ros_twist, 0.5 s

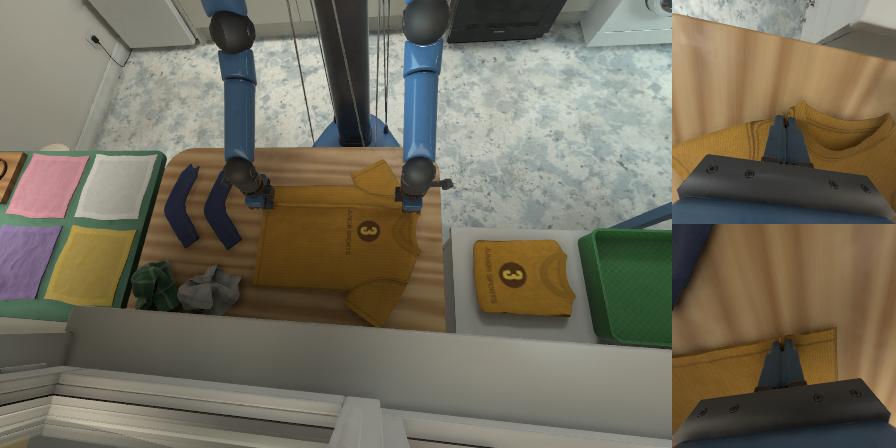R 472 -224 153, 0 0 -100, -100 1 0, 5. L 475 218 152, 0 0 -100, 100 -1 0, 5. Base. Camera 821 124 1028, -31 -13 -94, -7 99 -12

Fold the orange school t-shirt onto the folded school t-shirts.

right_twist: {linear: {x: 0.003, y: 0.001, z: 0.003}, angular: {x: 0.00, y: 0.00, z: 0.00}}
right_gripper: {position: 0.000}
left_twist: {linear: {x: 0.002, y: -0.001, z: 0.004}, angular: {x: 0.00, y: -0.01, z: 0.00}}
left_gripper: {position: 0.007}
cmd_vel: {linear: {x: 0.000, y: 0.000}, angular: {z: 0.000}}
